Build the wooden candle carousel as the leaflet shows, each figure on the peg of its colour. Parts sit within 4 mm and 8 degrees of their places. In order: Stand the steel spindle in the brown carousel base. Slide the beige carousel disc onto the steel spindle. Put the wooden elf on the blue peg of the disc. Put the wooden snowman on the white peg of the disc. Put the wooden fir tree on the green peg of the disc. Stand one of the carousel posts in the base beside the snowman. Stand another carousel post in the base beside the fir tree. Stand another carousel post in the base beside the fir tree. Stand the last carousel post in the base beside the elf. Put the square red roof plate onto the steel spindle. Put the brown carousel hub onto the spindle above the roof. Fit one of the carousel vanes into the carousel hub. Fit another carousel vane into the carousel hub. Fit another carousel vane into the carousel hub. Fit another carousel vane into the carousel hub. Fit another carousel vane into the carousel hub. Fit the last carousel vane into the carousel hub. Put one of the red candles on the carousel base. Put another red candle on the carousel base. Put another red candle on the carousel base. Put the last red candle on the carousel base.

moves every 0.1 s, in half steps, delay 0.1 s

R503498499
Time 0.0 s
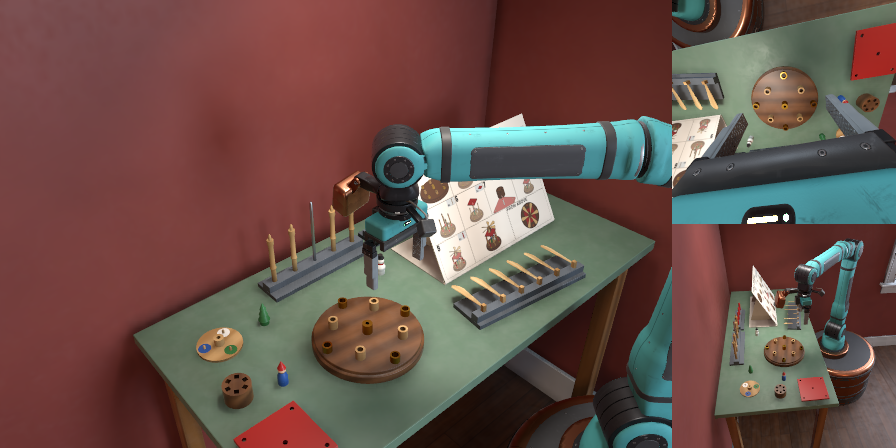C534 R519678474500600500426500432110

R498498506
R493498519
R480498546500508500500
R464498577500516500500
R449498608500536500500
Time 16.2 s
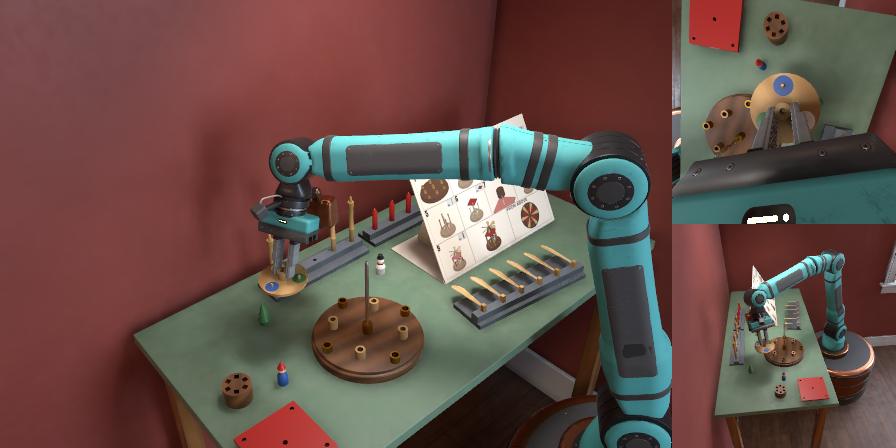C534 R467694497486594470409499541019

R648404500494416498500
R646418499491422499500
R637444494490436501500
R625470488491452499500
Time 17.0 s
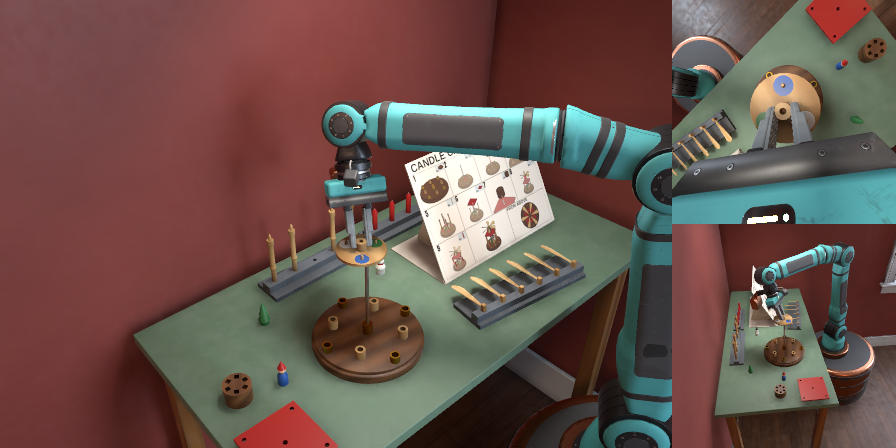C534 R505679495507592462402500481019

R510516499
hold
hold
R503498499
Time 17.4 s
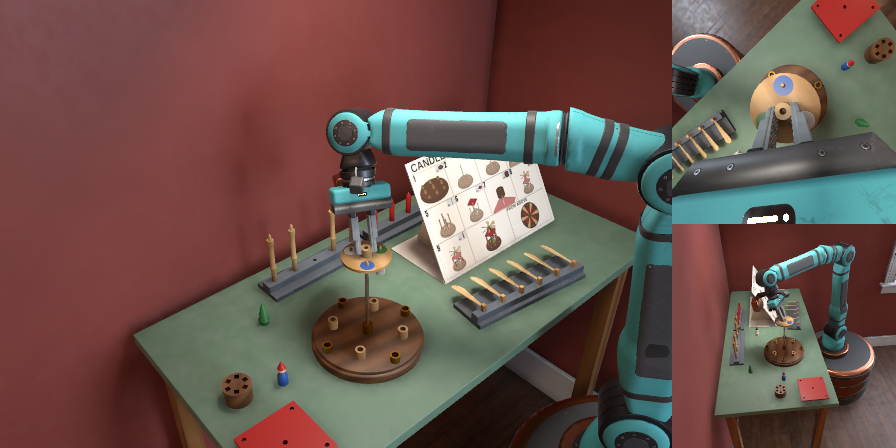C534 R506682495508592462402500480019

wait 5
R506502499
R506508499
R506514499
R503518499
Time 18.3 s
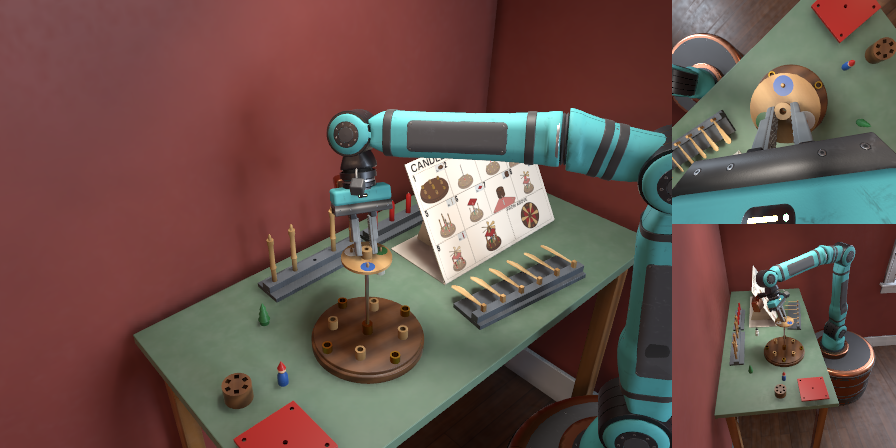C534 R506683494508592462402500480019

R503522499
R503528499
R503546499
R503566499
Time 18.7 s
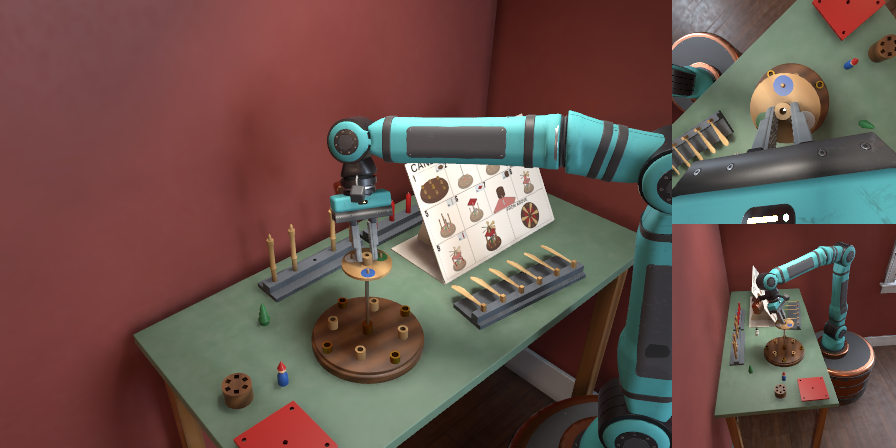C534 R506687494508592462402500480019

R503586499
R503596499
R504600500
R504602500
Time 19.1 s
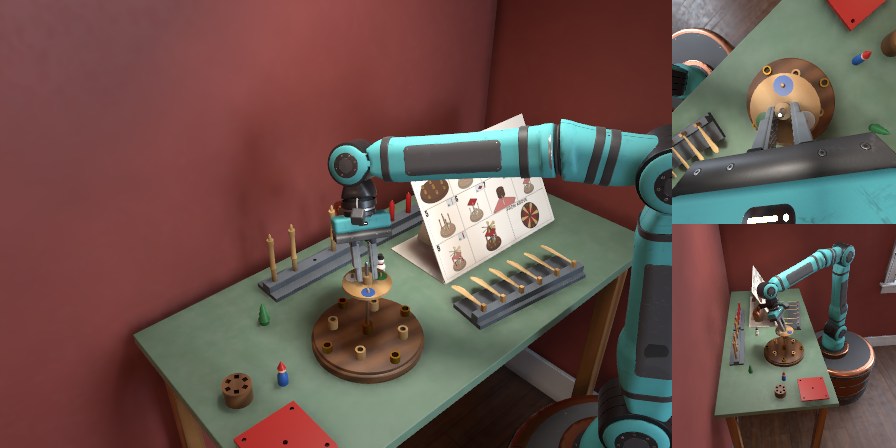C534 R506701494508592462402500480019

R504598500
R503594499
R502580501
R502566501
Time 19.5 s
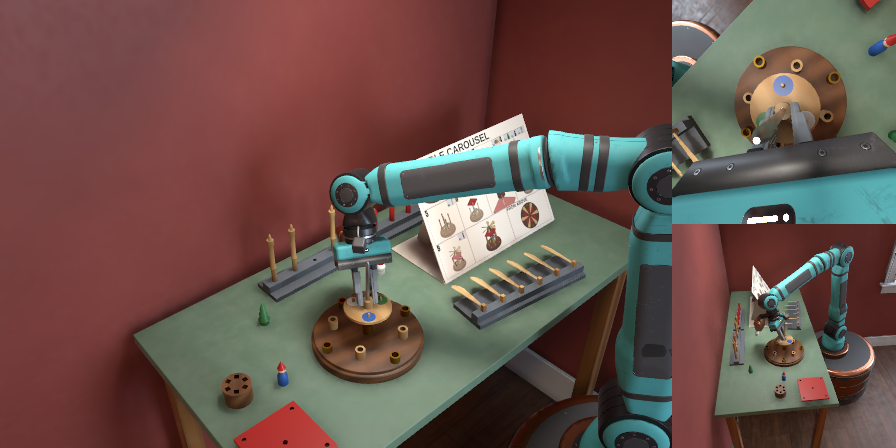C534 R506717494508592462402500480019

R502548501
R503532499
hold
hold
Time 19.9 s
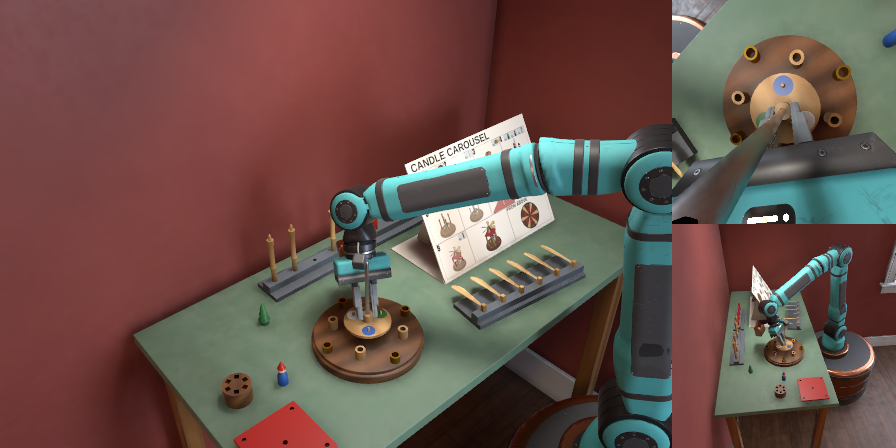C534 R506725494508592462402500480019

hold
R503500499500500500513
hold
hold
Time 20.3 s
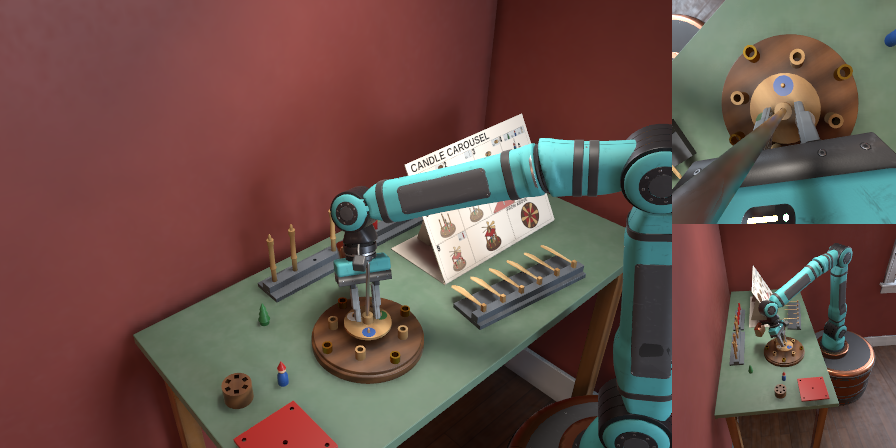C534 R506726494508592462402500480032

hold
R502494501
R502484501
R502470501
R501450506
R499436513
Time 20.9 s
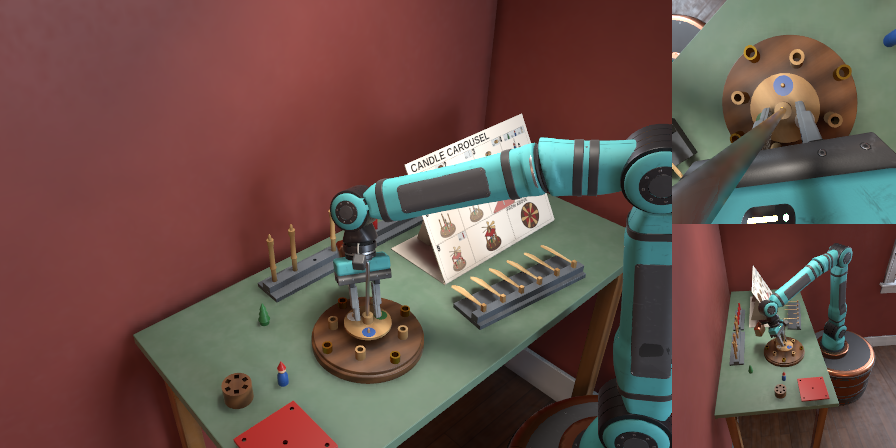C534 R506724494508592462402500480032

R492424528502494501500
R482422539502488504500
R466434530506476506500
R449450510508464510503
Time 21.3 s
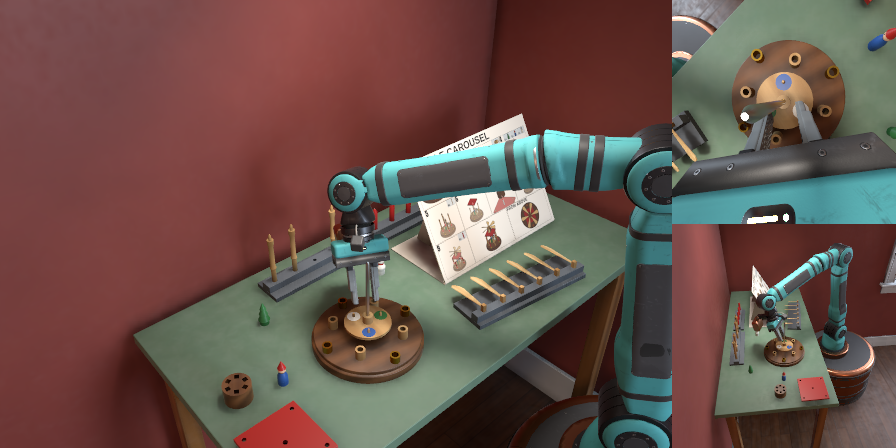C534 R505714498508592462402500478032

R426476471511442512500
R406498439514422516500
R393518414515404517500
R389530402516396515504
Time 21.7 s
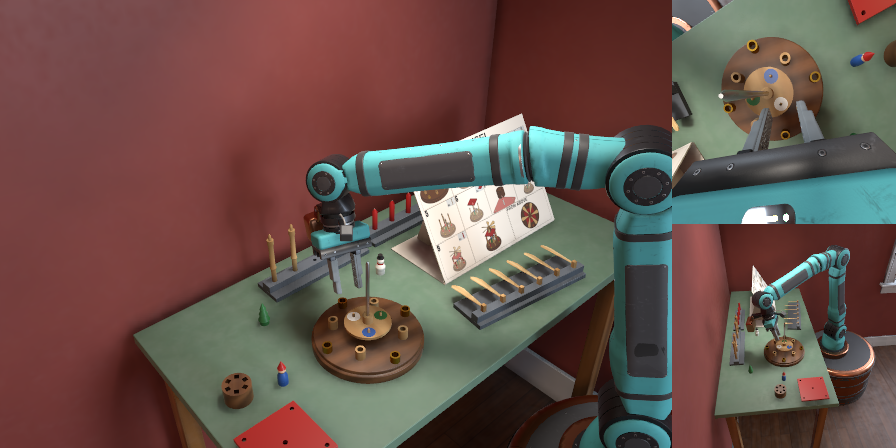C534 R495708496512595470412496453035

R391536396514392511500
R394540396512394508500
R402540401509408504500
R413538413507424500500
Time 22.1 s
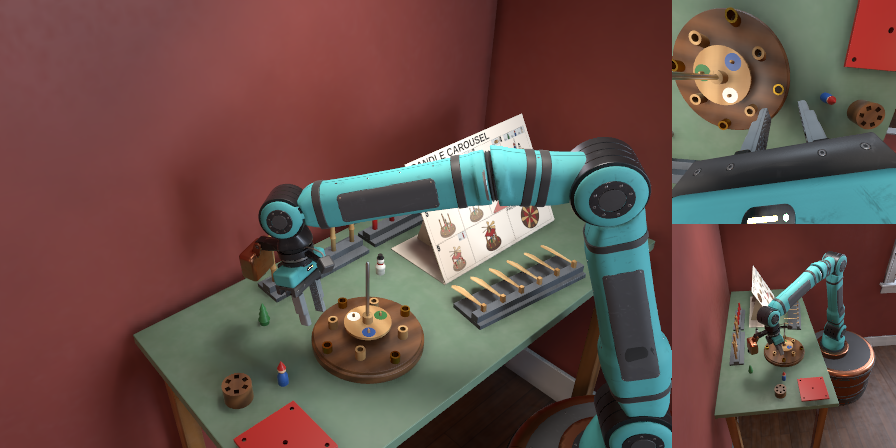C534 R477714481518598487452497412039

R433536430504450500500
R452536450503470499500
R472532470
R488528485
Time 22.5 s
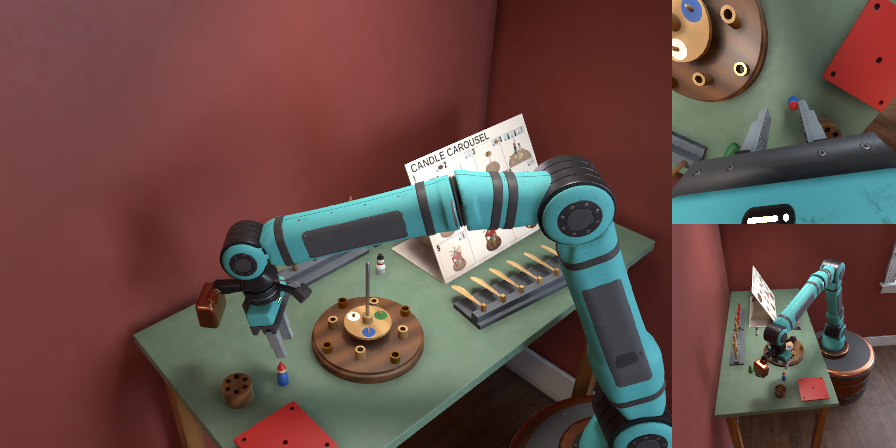C534 R465720469521598497485501401039

hold
R501508498
hold
hold
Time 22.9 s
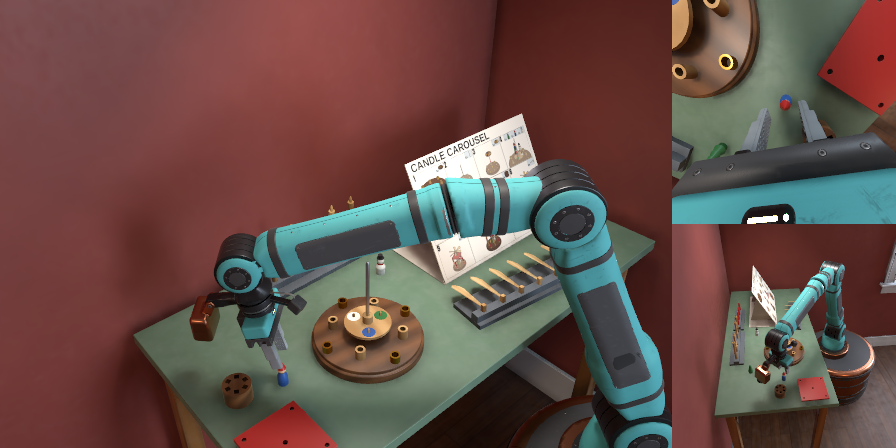C534 R463724467521598498487501401039

hold
R504508500
R504522500
R504544500
R503560499
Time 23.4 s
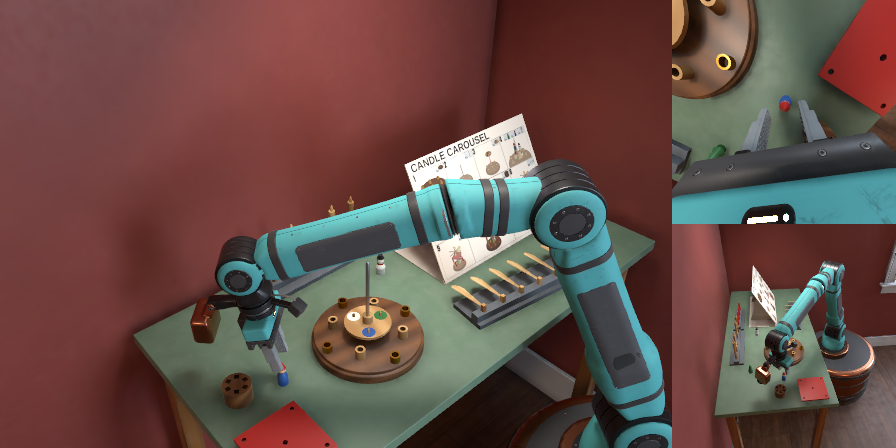C534 R463726467521598498487501401039

R503566499
R503560499
R503546499
R502530501
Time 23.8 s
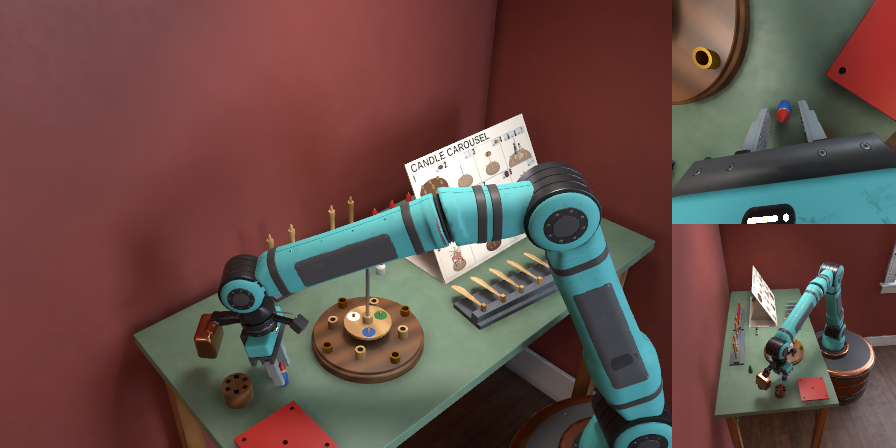C534 R463736467521598498487501401039

R502516501
hold
R503500499
R503498499500500500460
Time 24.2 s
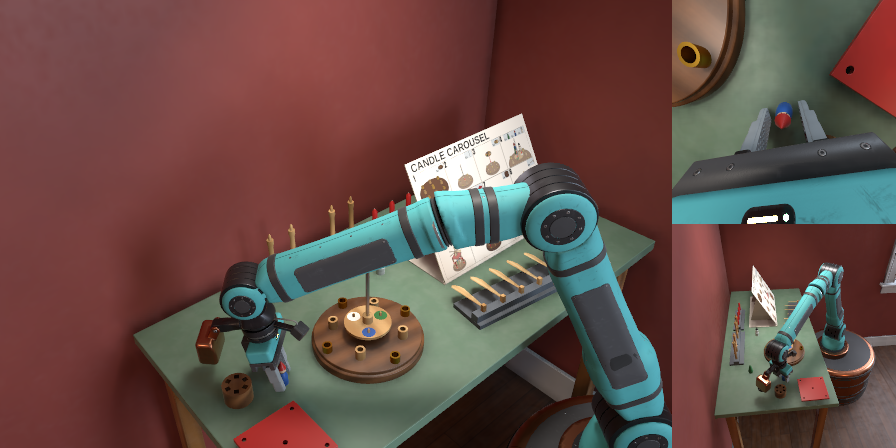C534 R463740467521598498487501401039

hold
hold
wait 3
R503482499
R504466500499496502500
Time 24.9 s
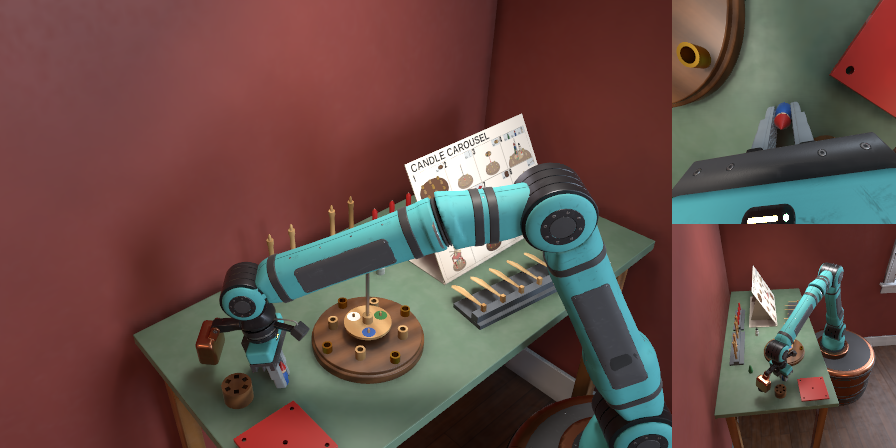C534 R463740467521598498487501401020

R516442508499480502500
R534424517498458503500
R563412531500424504500
R590408544500398504500
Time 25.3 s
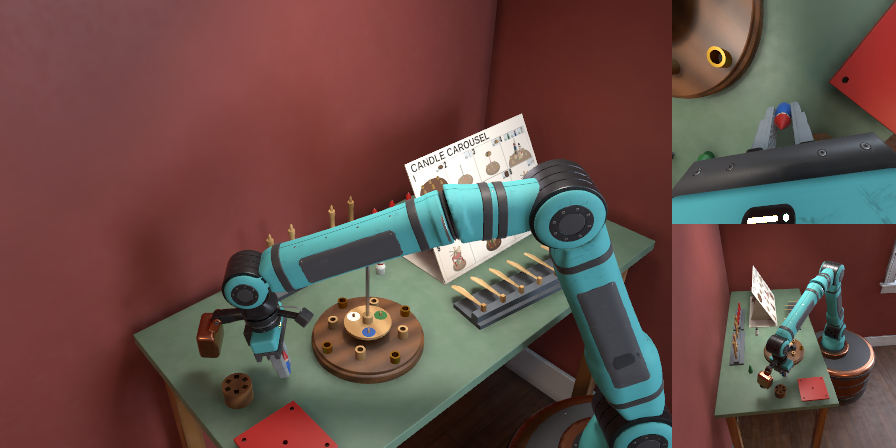C534 R465732468520598500500500400020

R613412554502378501500
R623416560503376499500
R627426561503394495500
R628438559503422495500
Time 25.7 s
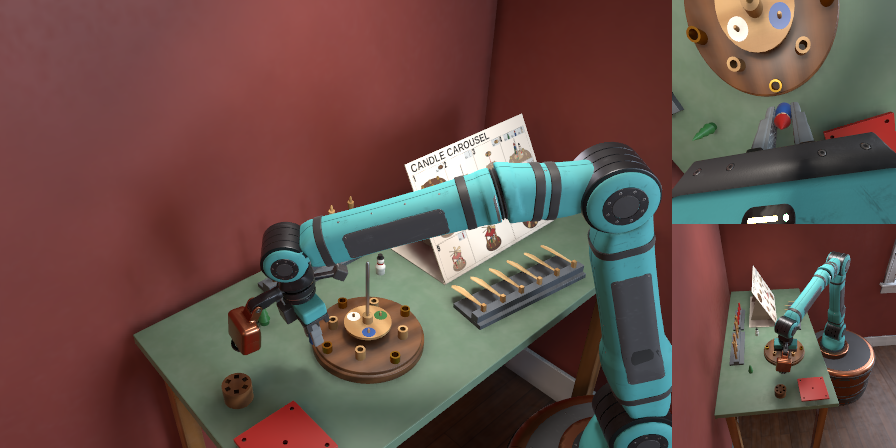C534 R482718476515598512559501419020

R621466549502456497500
R607496541
R584526528501494498500
R562546519
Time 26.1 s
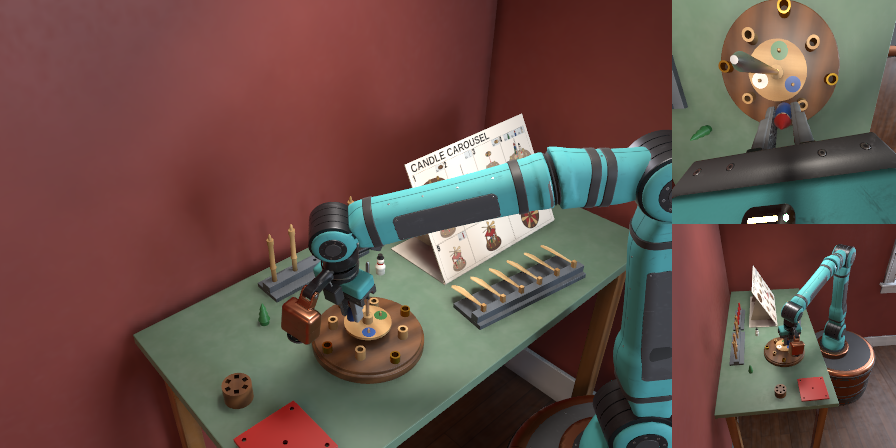C534 R500713484513598517578500437020

R538548511
R521538504
R511522502
hold
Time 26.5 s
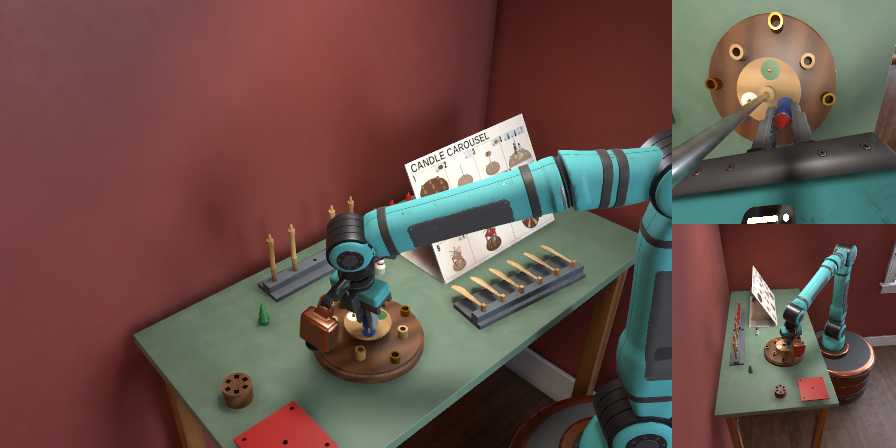C534 R506721486514598517578500438020

hold
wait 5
R503502499
R503506499
R503512499
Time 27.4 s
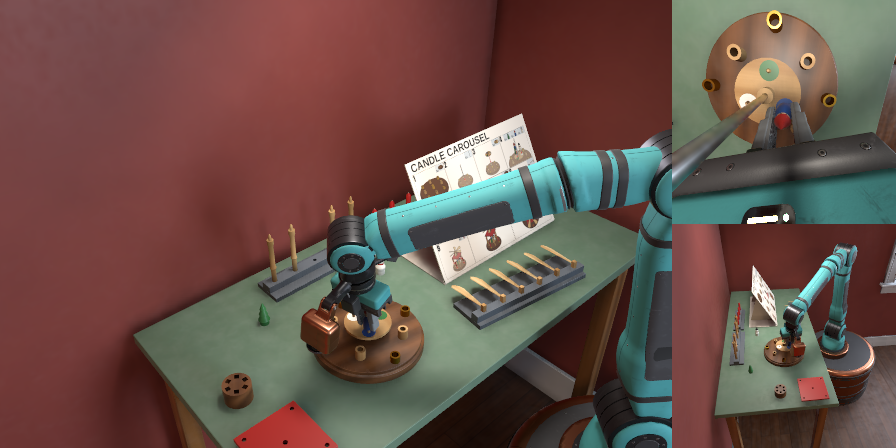C534 R507722486514598517578500437020

R503516499
R503516499
R503514499
hold
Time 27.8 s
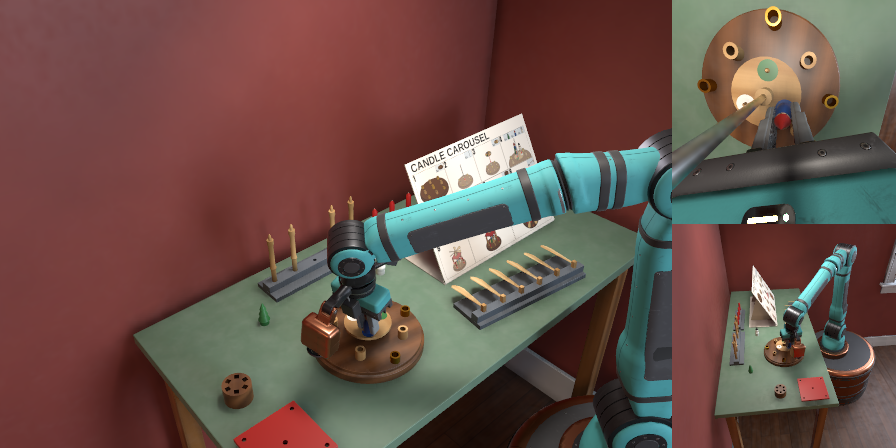C534 R507724486514598517578500438020

hold
hold
hold
hold
R503500499499500502514
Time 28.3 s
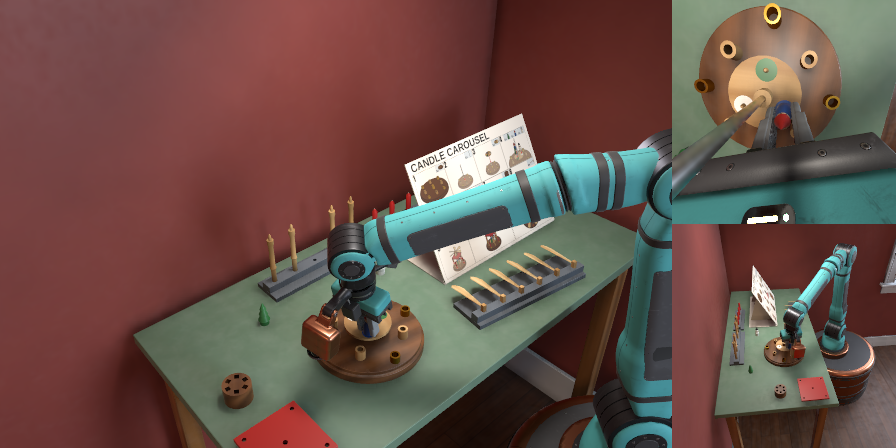C534 R507725486514598517578500438020

hold
hold
R502498501500500500500
R502490501
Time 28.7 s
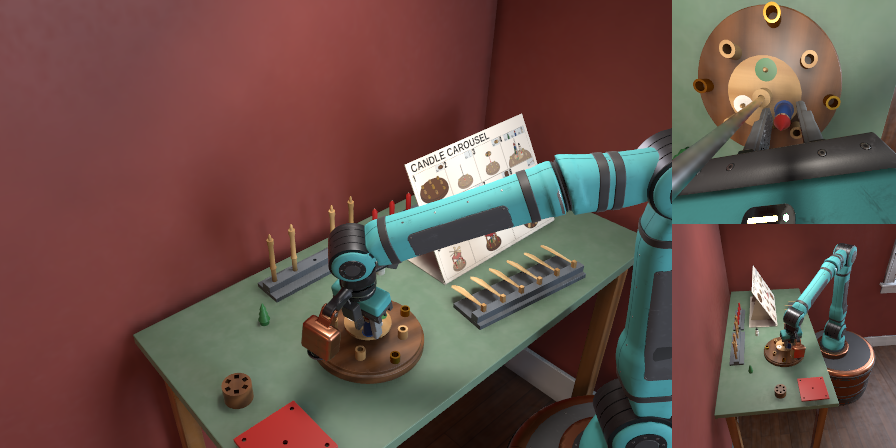C534 R507726486513598517578500438034

R502478501
R503454499
R503426499
R502410501
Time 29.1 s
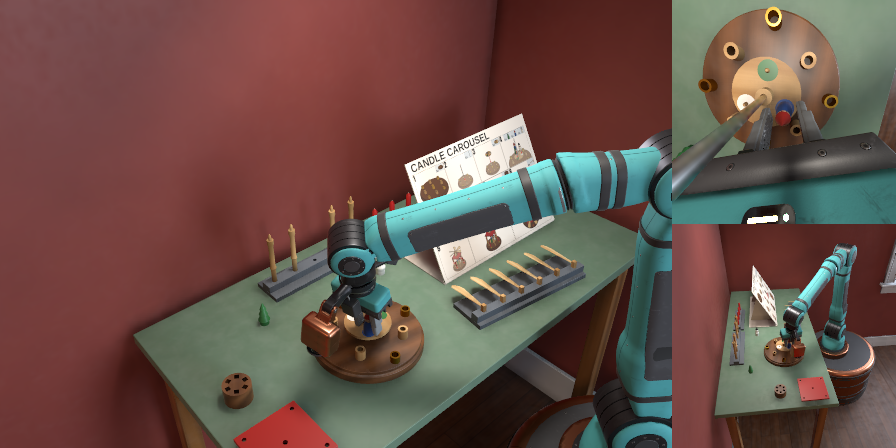C534 R507722486513598517578500438034

R499408502
R486416510500502500500
R466422523500506500500
R448426543499516502500
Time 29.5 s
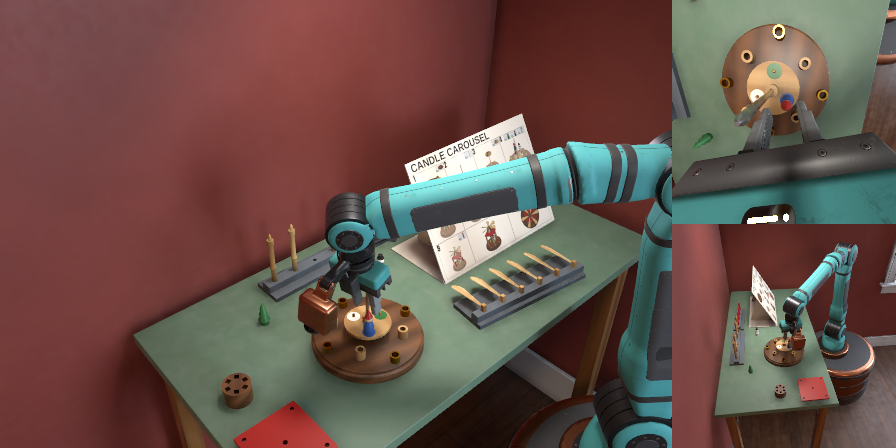C534 R506709487513598517578500437034

R438430562499532502500
R455444585499550502500
R482466610499562502500
R513494627499572502503
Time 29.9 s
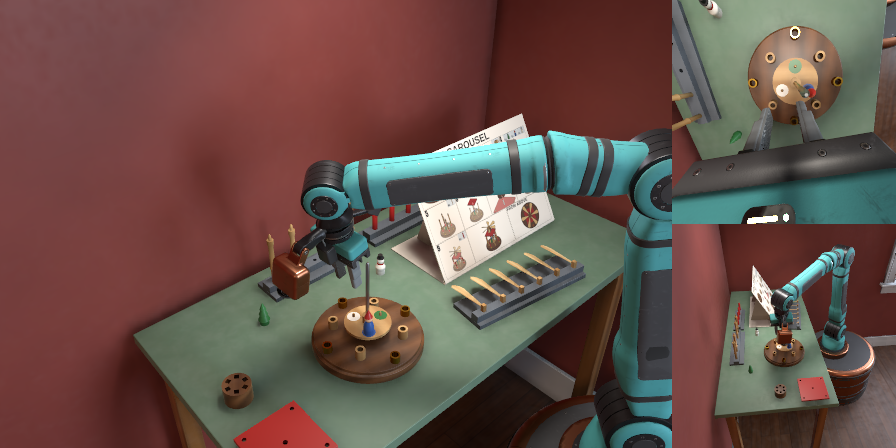C534 R497698497515598513566500424034

R537516641499578502500
R553534646500580500503
R560544646501578498500
R563552646502564497500
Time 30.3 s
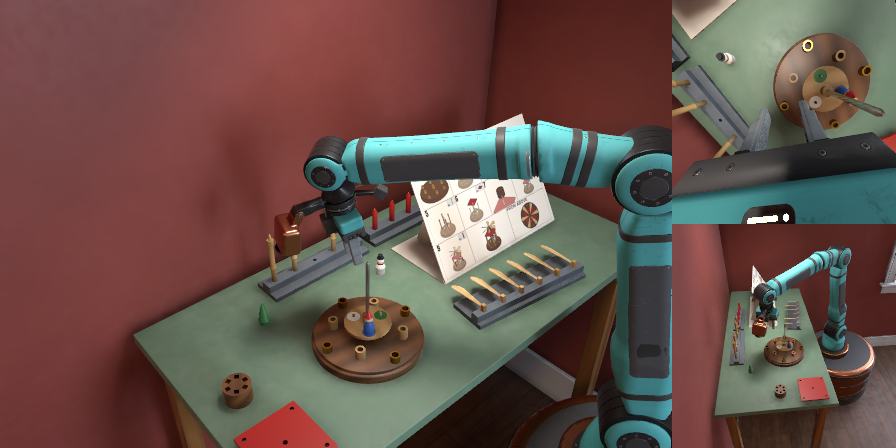C534 R502701518519598505529499404040

R562558643502542497500
R561568635501522498500
R556574620
R547576597
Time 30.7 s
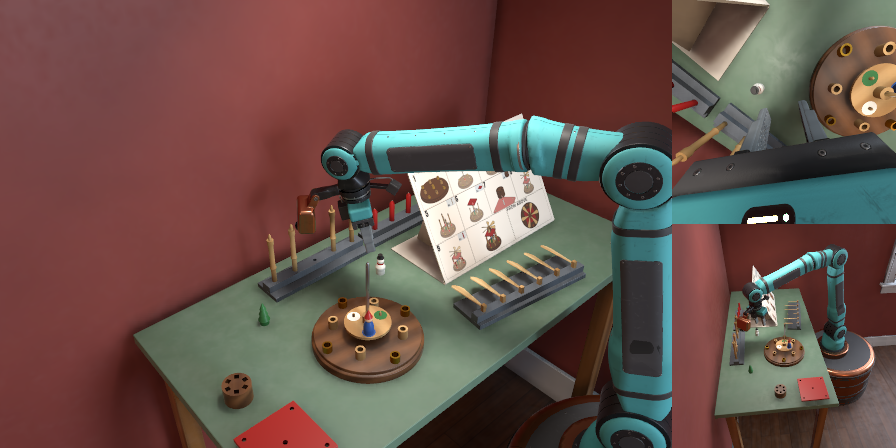C534 R511710540521598500505499400040

R536574573503500499500
R525562547
R514548526
R508530510
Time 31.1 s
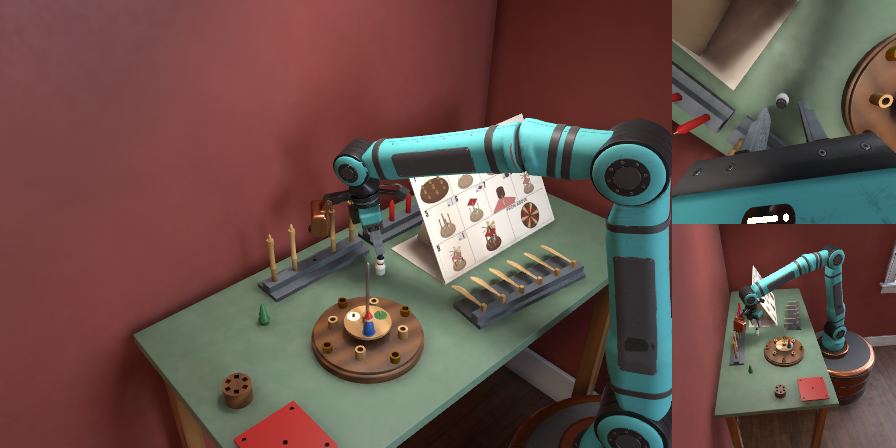C534 R516722552521598500504500400040

R505516503
hold
hold
hold
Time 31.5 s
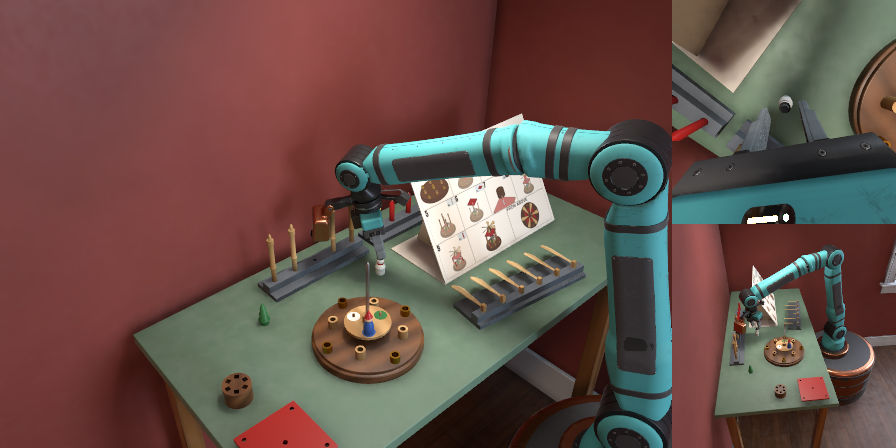C534 R517725553521598501505500400040

R503508499
R503520499
R503542499
R503558499
R503564499
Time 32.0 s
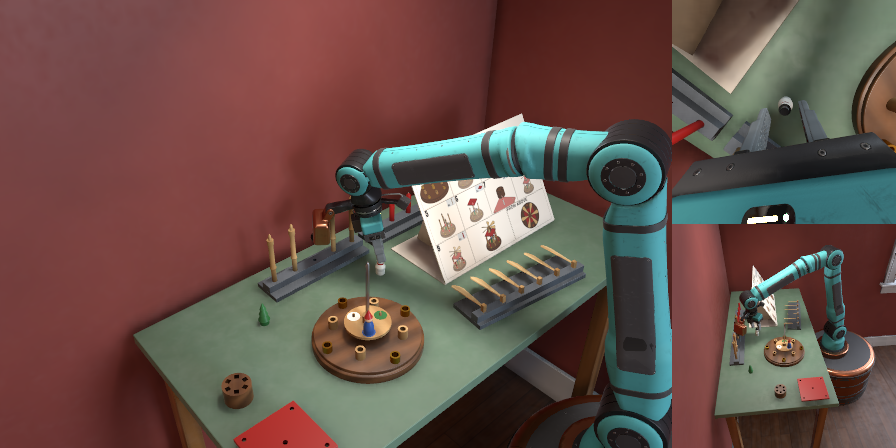C534 R517729553521598501505500400040

R501558498
R501542498
R501528498
R503514499
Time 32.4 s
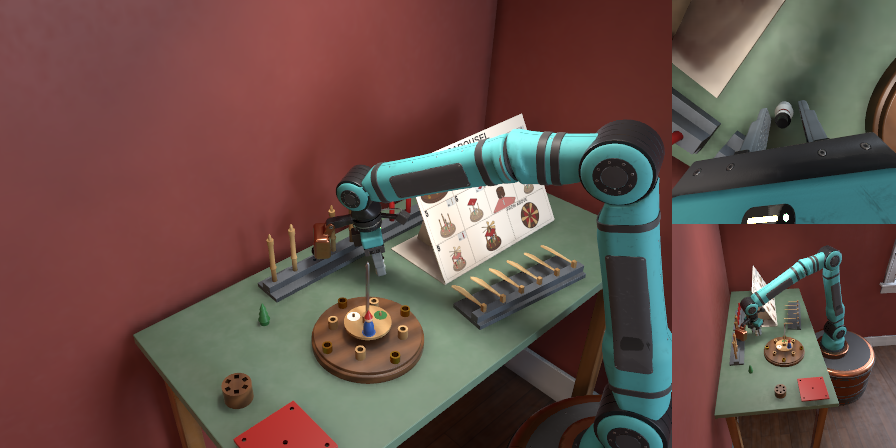C534 R517738553521598501505500400040

hold
hold
hold
R502498501500500500460
hold
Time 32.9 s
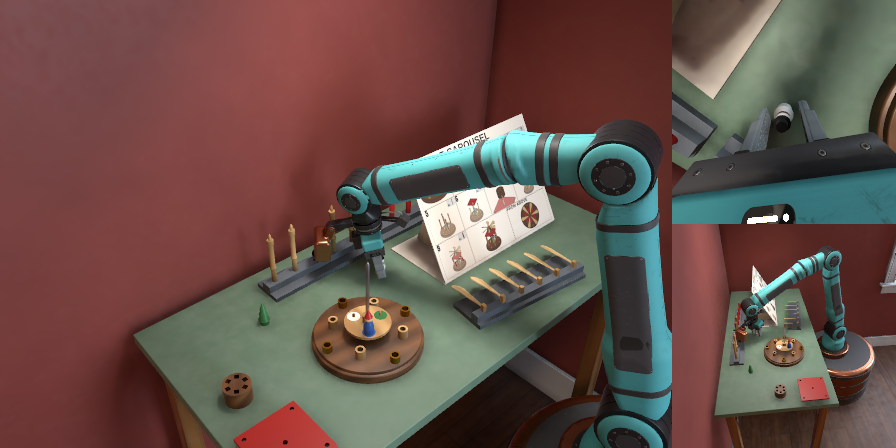C534 R517740553521598501505500400040

hold
hold
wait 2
R501484498
R500464496499502502500
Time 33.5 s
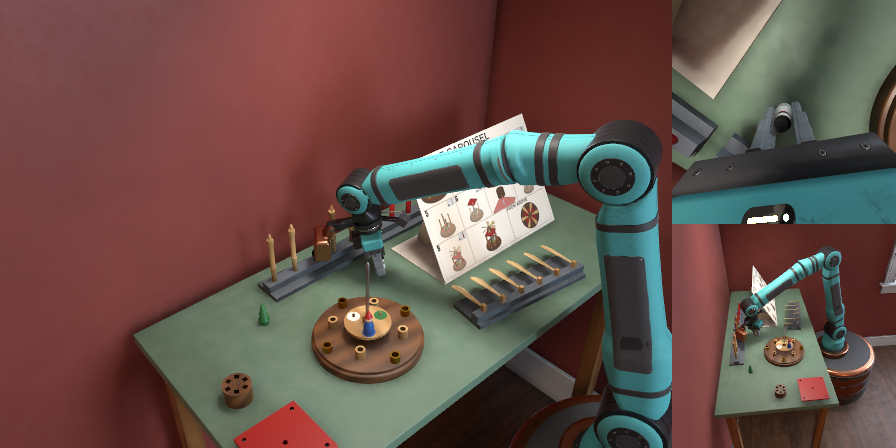C534 R517740553521598501505500400022

R494432477501516503500
R487404454501532503500
R478382424501558503500
R473376399501578503500
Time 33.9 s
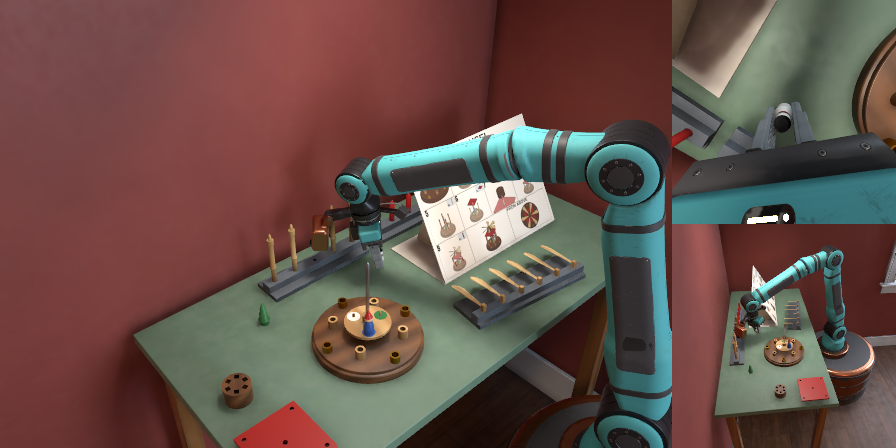C534 R515730549520598500495501400022

R463390373499592502500
R457414356498596499500
R453452341497590498500
R449482336495580497500
